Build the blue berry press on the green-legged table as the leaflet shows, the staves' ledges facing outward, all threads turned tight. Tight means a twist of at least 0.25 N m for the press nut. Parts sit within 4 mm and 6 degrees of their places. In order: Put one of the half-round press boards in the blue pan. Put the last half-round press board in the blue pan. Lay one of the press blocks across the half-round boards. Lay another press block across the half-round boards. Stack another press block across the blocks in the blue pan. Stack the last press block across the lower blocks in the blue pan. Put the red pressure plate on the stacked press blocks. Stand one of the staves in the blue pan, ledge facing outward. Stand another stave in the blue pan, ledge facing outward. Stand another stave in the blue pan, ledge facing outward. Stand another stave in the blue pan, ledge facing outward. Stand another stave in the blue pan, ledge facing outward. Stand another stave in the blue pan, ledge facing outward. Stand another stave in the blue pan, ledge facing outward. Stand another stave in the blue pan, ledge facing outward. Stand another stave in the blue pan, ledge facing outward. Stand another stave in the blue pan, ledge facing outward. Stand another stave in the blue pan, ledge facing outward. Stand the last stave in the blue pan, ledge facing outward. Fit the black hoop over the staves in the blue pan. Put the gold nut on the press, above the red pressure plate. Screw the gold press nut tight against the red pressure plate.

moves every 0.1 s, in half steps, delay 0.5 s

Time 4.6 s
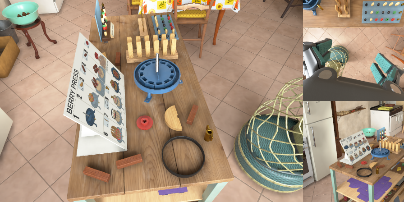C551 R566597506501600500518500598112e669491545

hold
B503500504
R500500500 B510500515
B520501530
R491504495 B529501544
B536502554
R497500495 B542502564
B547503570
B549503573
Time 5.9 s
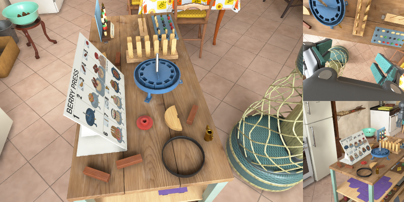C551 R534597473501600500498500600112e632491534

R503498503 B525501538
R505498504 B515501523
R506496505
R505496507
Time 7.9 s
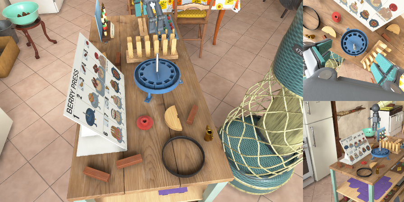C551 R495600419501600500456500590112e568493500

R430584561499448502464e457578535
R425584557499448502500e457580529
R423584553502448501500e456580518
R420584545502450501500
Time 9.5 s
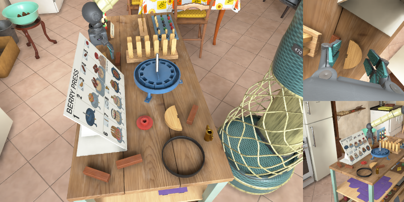C551 R435670461501600500405501469076e530558513

hold
hold
hold
hold
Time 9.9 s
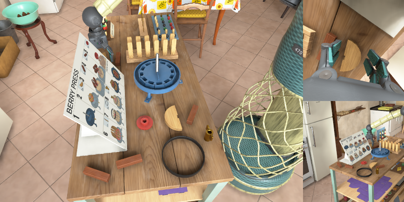C551 R434673461500600500406500467076e528561512

hold
R501498498
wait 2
R498506496
R497512495
R498516496
R498516499
R500514500
R500508500
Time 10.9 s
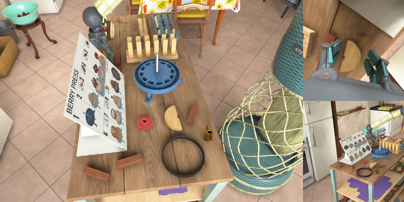C551 R434673461500600500406500467076e528561512

hold
hold
R501498498500500500471
hold
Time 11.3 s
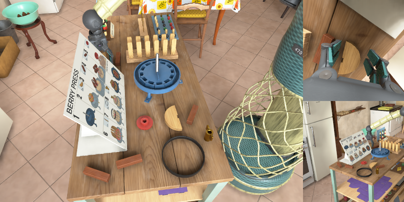C551 R433677461500600500406500467076e527563510

hold
hold
hold
hold
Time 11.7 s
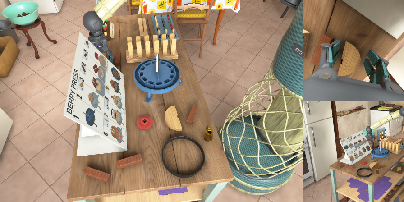C551 R433678461500600500406500467076e527563510

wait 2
R501484498
R501464498e508488512
R501430498
R502402501
R501382498
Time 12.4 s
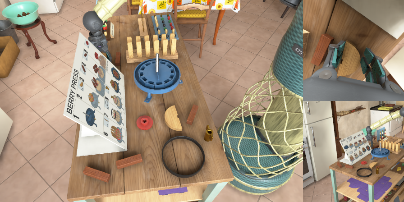C551 R433678461500600500406500467056e527563510

R503378497e522448514
R501374498e522452514
R505380497
R531400479498504499500
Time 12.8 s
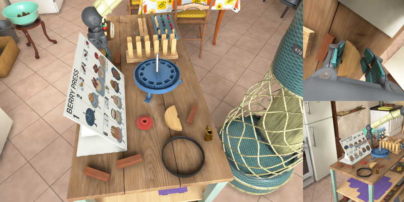C551 R433671461500600500406500467056e529560512

R559430456500506500500
R583474439501508498500
R592512432501510498500e519472508
R595534429498510499500
